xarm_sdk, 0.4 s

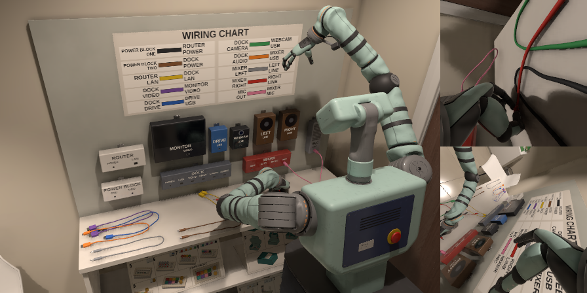R 535 -82 606, 44 -29 -85, 27 94 -18, 81, tips 13 -10 103, 18 89 104, 3 90 105. L 569 -83 3, 62 -12 -77, 19 98 0, 0, tips 15 -29 90, 16 -47 91, 5 -37 53. Base. Camera -502 631 921, 82 -31 -48, -35 -93 1
right.set_servo_cartesian([534.6, -82.2, 605.7, -167.7, 29.8, 170.1])
right.set_gripper_position(850)
right.move_thumb(12.6, -10.4, 103.3)
right.move_index(17.8, 89.0, 104.3)
right.move_middle(3.4, 89.6, 105.3)
left.set_servo_cartesian([569.0, -82.6, 2.8, 179.8, 39.4, 169.1])
left.set_gripper_position(5)
left.move_thumb(15.0, -29.2, 90.0)
left.move_index(15.8, -47.2, 91.3)
left.move_middle(5.2, -37.3, 53.1)
base.move(0.0, 0.0, 0.0)

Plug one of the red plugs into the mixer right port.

right.set_servo_cartesian([534.5, -82.3, 605.7, -167.7, 29.8, 170.1])
right.move_thumb(12.6, -10.3, 103.3)
left.set_servo_cartesian([569.2, -82.6, 2.7, 179.8, 39.3, 169.1])
left.set_gripper_position(0)
left.move_thumb(15.0, -30.2, 88.9)
left.move_index(15.4, -46.3, 90.3)
left.move_middle(5.2, -36.5, 53.6)
base.move(0.0, 0.1, 0.0)
